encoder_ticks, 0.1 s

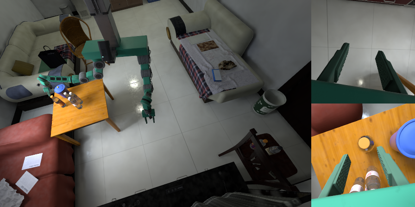R joints 75 28 46 41 143 112 143, 185 -903 809, 11 -37 -92, -96 -27 0, 57. L joints 5 27 16 89 126 140 125, 608 284 826, 39 3 -92, 7 -100 0, 57. Torso joints 77. Base. Camera 1103 441 1990, -51 -8 -86, 1 100 -9
2896,2364,2575,2513,3681,3326,3680,57,2099,2356,2229,3065,3477,3646,3474,57,77,0,0,2048

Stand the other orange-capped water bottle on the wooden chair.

2900,2364,2572,2512,3682,3323,3679,57,2099,2356,2229,3065,3477,3646,3473,57,77,0,0,2048
